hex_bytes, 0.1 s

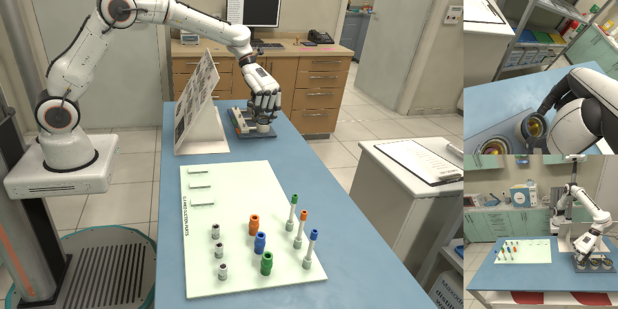R 139 464 1061, 1 100 1, 69 0 -72, 27, tips 21 34 176, 22 100 178, 9 64 89, -14 61 79, -31 60 72. Base. Camera 541, 2 52 86, 100 -4 0

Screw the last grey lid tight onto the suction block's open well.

8017F98017F18059B9EAB800800800800800800800800800800800800800800800800800800
